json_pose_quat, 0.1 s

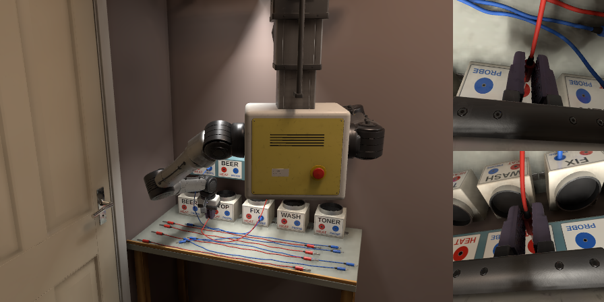R 464 20 263, 12 -4 -99, 30 96 0, 13. L 526 320 56, 19 -6 -98, 30 95 0, 12. Base. Camera -1231 137 838, 96 6 -26, 6 -100 -1
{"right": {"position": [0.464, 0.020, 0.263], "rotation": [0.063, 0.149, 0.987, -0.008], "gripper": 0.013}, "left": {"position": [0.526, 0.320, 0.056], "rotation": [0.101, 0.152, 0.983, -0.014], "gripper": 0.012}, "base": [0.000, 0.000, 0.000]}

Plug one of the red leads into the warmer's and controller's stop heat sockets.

{"right": {"position": [0.468, 0.018, 0.263], "rotation": [0.063, 0.150, 0.987, -0.008], "gripper": 0.000}, "left": {"position": [0.529, 0.319, 0.055], "rotation": [0.102, 0.152, 0.983, -0.013], "gripper": 0.000}}
